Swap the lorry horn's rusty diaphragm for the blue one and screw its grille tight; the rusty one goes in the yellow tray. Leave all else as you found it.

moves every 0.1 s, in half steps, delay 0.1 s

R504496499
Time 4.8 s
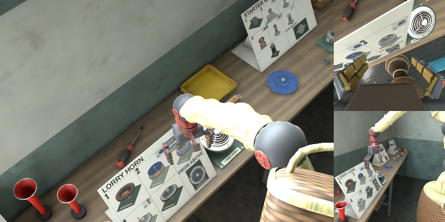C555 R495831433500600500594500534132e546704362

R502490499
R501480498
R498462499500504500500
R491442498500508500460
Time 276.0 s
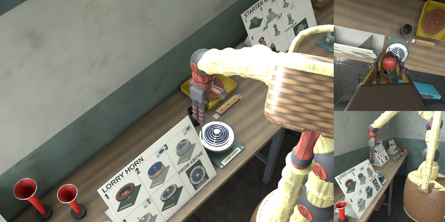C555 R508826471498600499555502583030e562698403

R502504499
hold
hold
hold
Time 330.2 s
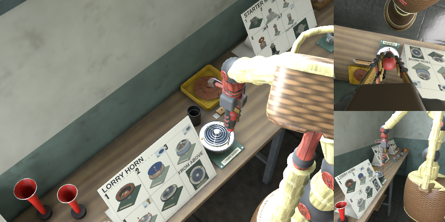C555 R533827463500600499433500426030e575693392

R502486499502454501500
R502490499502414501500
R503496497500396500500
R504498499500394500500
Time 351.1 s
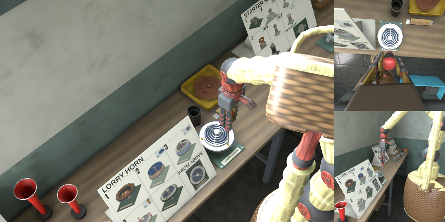C555 R532828463500600500565500576030e574693393

R502498499501590502500
R504498499502606501500
R504498499502606501500
R504498499501608502500
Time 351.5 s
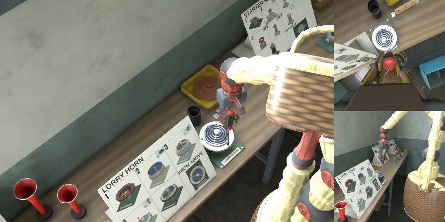C555 R532828463501600500597499523030e574693393

R502498499501608502500
R502498499501608502500
R504498499501606502500
R504500499501606504500
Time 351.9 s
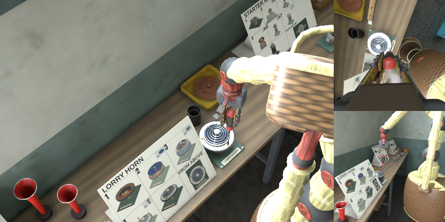C555 R532828463501600499579499438030e574693393

R504500499503608503500
R502500499502608501500
R502500499501608502500
R502500499501608502500
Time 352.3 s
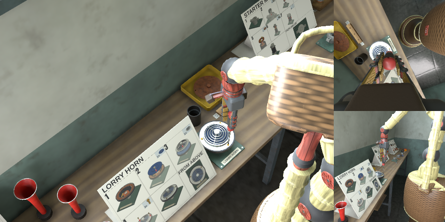C555 R533828463501600499510499400030e574693393

R504500499502608501500
R503500497502608501500
R503498497502600501500
R504494499502558501500
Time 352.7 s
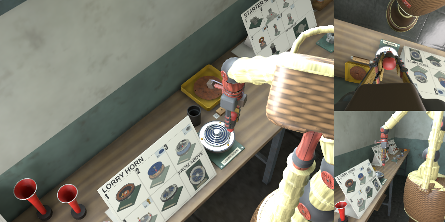C555 R533828463500600499437500422030e575693393

R502488499502506501500
R502486499502454501500
R502488499502414501500
R503496497500398500500
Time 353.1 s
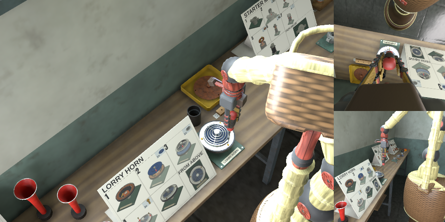C555 R533826463500600500451500413030e575693392

R502498499500396500500
R502498499500394500500
R502496499500394500500
R501496498500394500500
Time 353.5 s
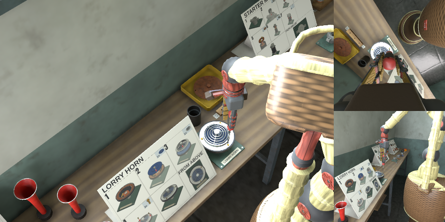C555 R533826463500600500536500407030e575693392

R501496498500394500500
R504496499502396499500
R504496499502396499500
R503498497499394498500
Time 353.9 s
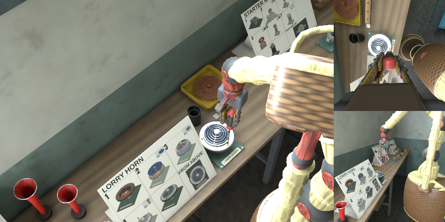C555 R532826463500600501592501460030e575693391

R501498498499394498500
R501496498500394500500
R501496498500394500500
R503496497500394500500
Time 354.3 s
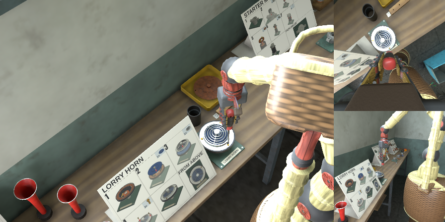C555 R532826463500600500593500537030e575693392

R504496499500402500500
R504496499500438500500
Re496492507
hold
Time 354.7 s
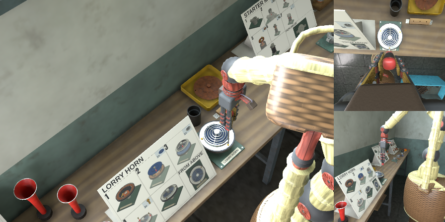C555 R532826463500600500566500575030e575693392

hold
R502498499
R501498502
R501502502
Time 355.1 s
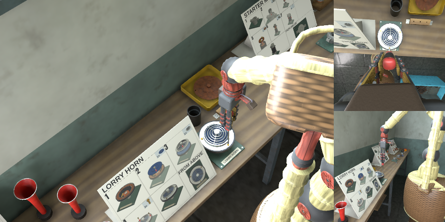C555 R532827463500600500566500575030e575692392

R502506499
R503504497502498501500
hold
hold
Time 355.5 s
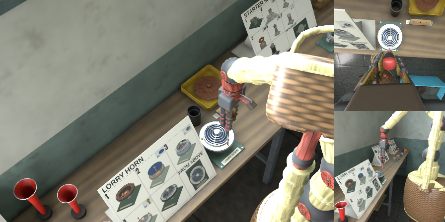C555 R532827463500600500565500576030e574693393

R502502499500500500500
hold
R504498499
R505492497
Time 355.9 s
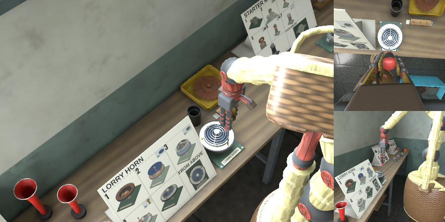C555 R532827463500600500565500576030e574693393

hold
hold
hold
hold
R502500499
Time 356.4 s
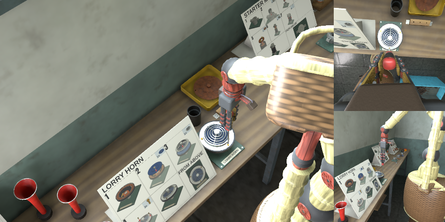C555 R532827463500600500565500576030e575692392

R502506499
hold
hold
R503496497
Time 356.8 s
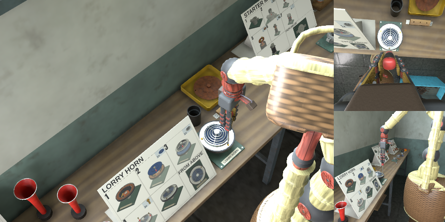C555 R532827463500600500565500576030e575693392

R504492499
hold
hold
hold
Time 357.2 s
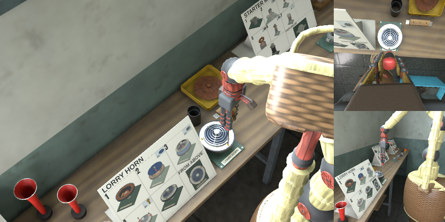C555 R532827463500600500565500576030e575692392

R501500498
R501506498
hold
hold
R504496499
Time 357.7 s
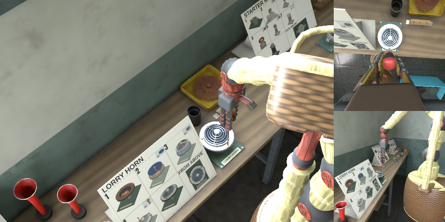C555 R532827463500600500565500576030e575693392

R504492499
hold
hold
hold
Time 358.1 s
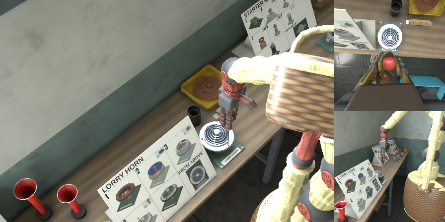C555 R532827463500600500565500576030e575692392

hold
R501500498
R501506498
hold
R504502499
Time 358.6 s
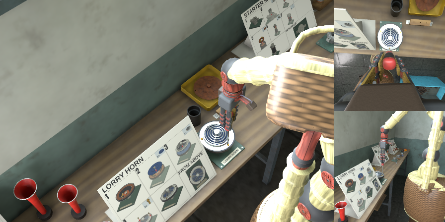C555 R532827463500600500565500576030e575693392

hold
hold
R504496499
R504492499
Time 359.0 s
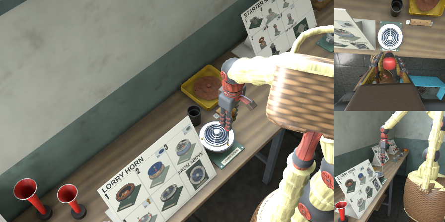C555 R532827463500600500565500576030e575693392

hold
R503492497
hold
hold
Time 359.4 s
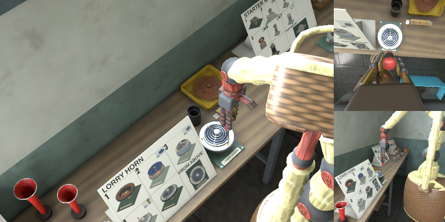C555 R532826463500600500565500576030e575692392

R502502499
R502508499
hold
hold
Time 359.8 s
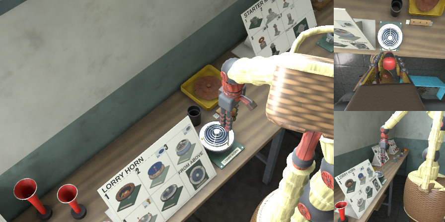C555 R532828463500600500565500576030e574693393

hold
R504498499500538500500
R504498499500576500500
R504500499498592501500
